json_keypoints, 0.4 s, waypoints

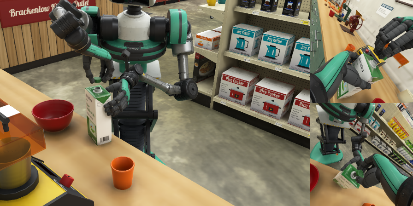R 554 -126 241, 0 1 -100, -62 78 0, 21, tips 15 27 124, 21 64 125, 4 62 125, -12 57 122, -27 59 109. L 549 -116 151, 50 -84 -22, -86 -51 1, 82, tips 15 3 125, 21 -94 126, 4 -95 126, -12 -96 122, -27 -93 108. Camera 1513 -24 670, -88 9 -48, 7 100 5
{"right": {"points": [553.8, -127.1, 360.6, 567.1, -142.1, 240.5, 541.8, -110.4, 240.6], "thumb": [15.2, 27.5, 124.3], "index": [20.8, 63.7, 125.3], "middle": [3.7, 62.3, 125.1], "ring": [-12.2, 56.9, 121.8], "little": [-27.2, 58.8, 108.7]}, "left": {"points": [489.6, -15.6, 177.5, 505.3, -142.6, 152.0, 593.0, -90.3, 150.6], "thumb": [15.5, 2.5, 125.2], "index": [21.1, -94.2, 125.6], "middle": [4.4, -95.0, 126.1], "ring": [-12.3, -95.7, 122.3], "little": [-27.4, -92.8, 107.9]}}

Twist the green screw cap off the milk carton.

{"right": {"points": [557.8, -150.9, 366.0, 576.7, -161.2, 247.3, 566.1, -138.7, 246.2], "thumb": [16.1, 40.8, 121.1], "index": [20.3, 54.8, 123.4], "middle": [3.7, 59.2, 124.1], "ring": [-12.2, 56.8, 121.8]}, "left": {"points": [489.8, -16.3, 176.5, 504.0, -144.1, 150.7, 595.0, -89.8, 149.8], "thumb": [15.4, 4.2, 125.1], "index": [21.2, -95.5, 125.6], "middle": [4.7, -97.4, 126.0], "ring": [-12.1, -98.5, 122.1], "little": [-27.3, -94.2, 107.4]}}
